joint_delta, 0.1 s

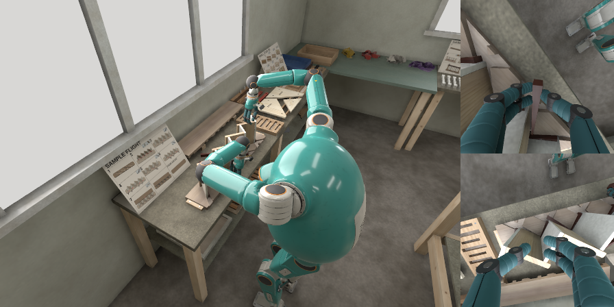R joints 101 92 -88 102 104 -82 -49, 451 -397 239, 0 0 -100, 19 98 0, 20, tips 0 -19 145, 12 18 147, -12 18 146. L joints 93 11 -83 86 -110 84 -124, 392 -112 61, 15 5 -99, -76 65 -8, 7, tips 0 12 145, 12 -13 147, -12 -13 146. Torso joints 463. Base. Camera -98 733 1064, 40 -65 -65, -86 -52 -1

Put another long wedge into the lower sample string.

R500500500500500500500501t500500500i500500500m500500500 L498503500495501496493493t500477488i500520491m500519491 B500500500
